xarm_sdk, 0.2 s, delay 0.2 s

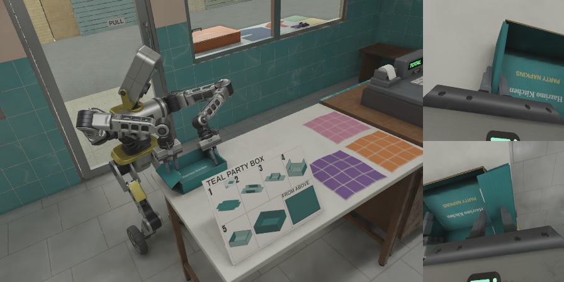R 450 -65 938, 1 1 -100, -14 -99 -1, 31. L 481 161 865, 58 -6 -81, -13 -99 -2, 9. Base. Camera 1429 -540 1732, -69 49 -54, 63 77 -10
right.set_servo_cartesian([450.3, -65.1, 937.8, -179.4, -0.3, -7.9])
right.set_gripper_position(237)
left.set_servo_cartesian([481.2, 160.9, 864.8, -178.7, -35.9, -8.0])
left.set_gripper_position(72)
base.move(0.0, 0.0, 0.0)

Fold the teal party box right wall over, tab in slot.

right.set_servo_cartesian([451.3, -64.9, 937.1, -179.4, -0.2, -7.9])
left.set_servo_cartesian([481.3, 161.8, 856.8, -178.1, -35.8, -8.3])
left.set_gripper_position(148)
